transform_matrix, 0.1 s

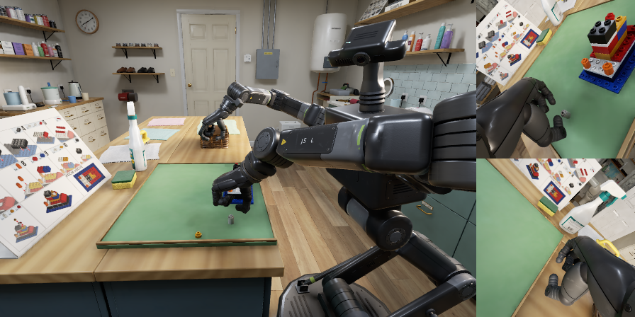R 512 -294 114, 4 1 -100, 99 10 4, 12, tips 18 28 106, 17 66 107, 6 43 74, -10 40 66, -21 39 60. L 471 128 54, 4 -3 -100, -83 56 -5, 12, tips 18 -27 106, 18 -66 108, 6 -43 74, -10 -40 66, -21 -39 59. Base. Camera 513 646 392, -11 -93 -35, -99 11 1
right matrix: -0.105 0.994 0.038 0.512 0.994 0.105 0.006 -0.294 0.002 0.039 -0.999 0.114; gripper: 0.012; thumb: 0.018 0.028 0.106; index: 0.017 0.066 0.107; middle: 0.006 0.043 0.074; ring: -0.010 0.040 0.066; little: -0.021 0.039 0.060
left matrix: -0.559 -0.828 0.039 0.471 -0.829 0.559 -0.032 0.128 0.004 -0.050 -0.999 0.054; gripper: 0.012; thumb: 0.018 -0.027 0.106; index: 0.018 -0.066 0.108; middle: 0.006 -0.043 0.074; ring: -0.010 -0.040 0.066; little: -0.021 -0.039 0.059
base: 0.000 0.000 0.000

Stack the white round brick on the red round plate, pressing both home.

right gripper: 0.013; thumb: 0.017 0.028 0.106; middle: 0.006 0.044 0.075; ring: -0.010 0.039 0.065; little: -0.021 0.039 0.059
left matrix: -0.559 -0.828 0.039 0.472 -0.829 0.558 -0.032 0.127 0.005 -0.050 -0.999 0.054
